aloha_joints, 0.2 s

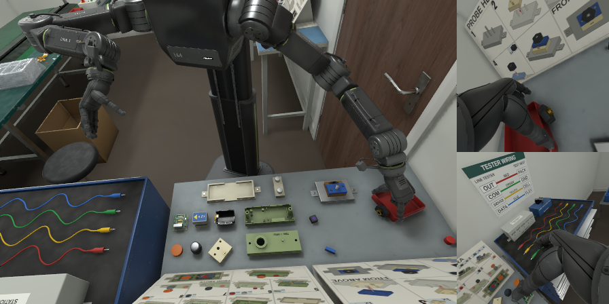R joints 96 50 -93 138 42 -75 160, 480 -63 1190, 39 71 -58, 75 -61 -24, 81, tips 13 -10 103, 18 89 104, 3 90 105, -11 90 102, -24 88 86. L joints -30 41 40 80 42 -46 14, 272 676 858, 0 -1 -100, -68 -73 0, 61, tips 13 10 103, 13 -89 104, 5 -37 63, -8 -34 55, -18 -33 50. Torso joints 836. Base. Camera 745 453 1563, -55 -35 -76, -40 91 -13
[-0.530, 0.715, 0.696, 1.394, 0.728, -0.799, 0.249, 0.75, 0.013, 0.010, 0.103, 0.013, -0.089, 0.104, 0.005, -0.037, 0.063, -0.008, -0.034, 0.055, -0.018, -0.033, 0.050, 1.672, 0.866, -1.630, 2.401, 0.728, -1.312, 2.789, 1.00, 0.013, -0.010, 0.103, 0.018, 0.089, 0.104, 0.003, 0.090, 0.105, -0.011, 0.090, 0.102, -0.024, 0.088, 0.086, 0.836, 0.000, 0.000, 0.000]

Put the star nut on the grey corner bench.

[-0.521, 0.711, 0.688, 1.388, 0.712, -0.792, 0.256, 0.57, 0.013, -0.003, 0.104, 0.013, -0.080, 0.105, 0.005, -0.037, 0.064, -0.008, -0.034, 0.055, -0.017, -0.033, 0.050, 1.672, 0.866, -1.630, 2.401, 0.728, -1.312, 2.789, 1.00, 0.013, -0.010, 0.103, 0.018, 0.089, 0.104, 0.003, 0.090, 0.105, -0.011, 0.090, 0.102, -0.024, 0.088, 0.086, 0.836, 0.000, 0.000, 0.000]
